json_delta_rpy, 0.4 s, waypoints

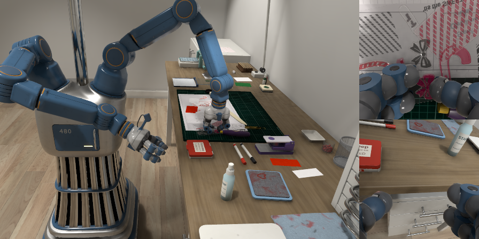R 417 339 817, 29 86 -42, 95 -23 19, 55, tips 0 -40 116, 15 38 117, -16 39 117. L 169 585 768, -12 0 -99, -4 100 1, 11, tips 0 22 107, 15 -9 111, -15 -15 109. Camera 1245 309 1345, -89 10 -44, 8 99 5

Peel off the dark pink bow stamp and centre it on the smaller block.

{"right": {"position": {"x": 1.0, "y": 1.2, "z": -1.0}, "rotation": {"roll": -0.1, "pitch": 0.0, "yaw": 0.0}, "grip": 0.49, "thumb": {"thumb_x": 0.0, "thumb_y": -1.0, "thumb_z": 0.0}, "index": {"index_x": 0.0, "index_y": 0.4, "index_z": 0.1}, "middle": {"middle_x": 0.0, "middle_y": 0.5, "middle_z": 0.9}}, "left": {"position": {"x": 0.0, "y": 0.0, "z": -2.0}, "rotation": {"roll": -0.3, "pitch": -0.3, "yaw": 0.6}, "grip": 0.00, "thumb": {"thumb_x": 0.0, "thumb_y": -7.9, "thumb_z": -4.5}, "index": {"index_x": 0.0, "index_y": 5.2, "index_z": -4.9}, "middle": {"middle_x": 0.0, "middle_y": 6.9, "middle_z": -4.3}}}
